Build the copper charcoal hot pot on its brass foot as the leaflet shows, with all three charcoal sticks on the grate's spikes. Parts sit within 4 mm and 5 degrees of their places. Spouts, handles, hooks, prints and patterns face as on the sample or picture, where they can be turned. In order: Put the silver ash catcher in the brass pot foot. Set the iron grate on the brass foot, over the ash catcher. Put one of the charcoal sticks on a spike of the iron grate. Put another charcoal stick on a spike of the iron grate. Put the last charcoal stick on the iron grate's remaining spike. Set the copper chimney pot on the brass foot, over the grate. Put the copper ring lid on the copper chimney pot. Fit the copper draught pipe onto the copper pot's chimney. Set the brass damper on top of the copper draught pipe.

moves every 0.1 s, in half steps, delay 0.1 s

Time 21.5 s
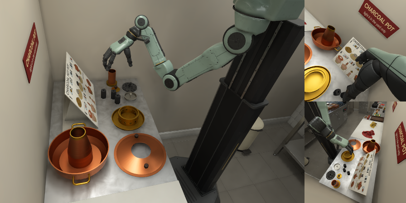C539 R477659510500600500412500452115t519487648i527625649m505626650r484626645e553659491

hold
E500490
E500467
E500442
E500430
E500440
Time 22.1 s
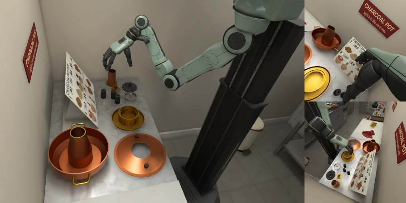C539 R477659510500600500412500452115t519487648i527625649m505626650r484626645e553659491

hold
hold
hold
hold
hold
hold
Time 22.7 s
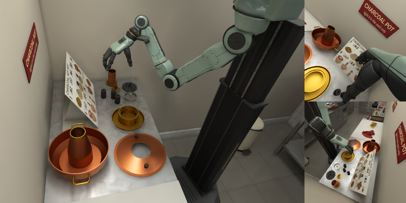C539 R477659510500600500412500452115t519487648i527625649m505626650r484626645e553659491

hold
Rm500499500
Ri498500500m500486501r500492501
Ri495500500m501449484r500462497
Ri493500499m502432456r502428468
Rm502446447r502435444
Rm502477460r504464440
hold
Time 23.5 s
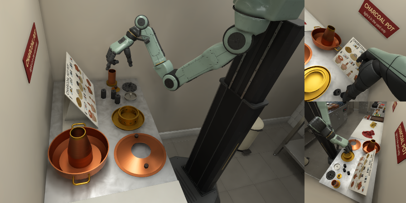C539 R477659510500600500412500452085t519487647i521625648m507558611r485556617e553659491

Rm501498492
Rm500500495r500500496
Rt500501500i499495501
R504510506500502500500t500504501i499489502
R509524514500506500500t500507501i500487501
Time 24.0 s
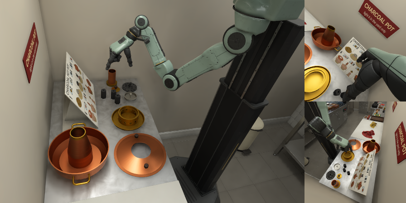C539 R477659510500600500412500452082t520487648i520624648m508552590r487549580e553659491

R515540519500514498500t500509501i500488501
R517550525502520498500t500511500i500489500
R519556529502524498500t500511500i500489500
R521558531502526498500t500511500i500489500
R519558529502528498500t500511500i500489500
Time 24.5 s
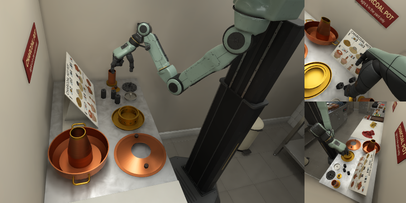C539 R481671516502600500406502466058t520501649i519604650m508553590r487549580e561664488

R519558529502530498500t500511500i500495500
R519558529502532498500t500511500i500496500
R519558527502532498500t500504500i501494500m500500499
R519558529502530496500t500499500i500499500
R519558531500528496500t499500500
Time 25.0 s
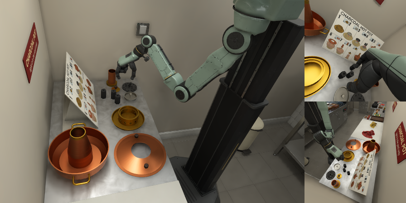C539 R486687524504600500400504495037t520516649i520593650m508553590r487549580e571670482

R519558531500526498500t500502500
R521558531502524498500t500504500
R521556531502516498500
R521556531502510500500
R519558529
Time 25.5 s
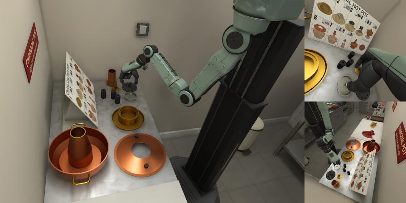C539 R492704533507600498402507517036t520518649i520594650m508553589r487549580e578673478

R517560523500502500500
R511550516
R504538506
R500522502
R500508500
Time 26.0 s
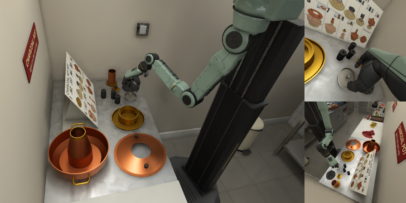C539 R496718538507600498402507520036t520518649i520594650m508553589r487549580e581674477

hold
hold
R500518500i500499500
R498536500t500504500i500496500
R498538500i500495500
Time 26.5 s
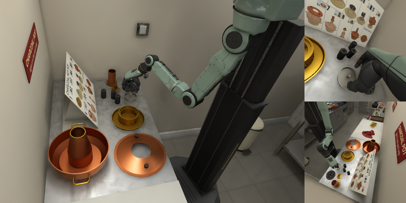C539 R496721539507600498402507520036t520518649i520594650m508553589r487549580e581674477

R500530498t500505500i500495500
R502518498t500504500i500495500
Rt500504500i500495500m500500501
Rt500504500i500495500
Rt500504500i500495500
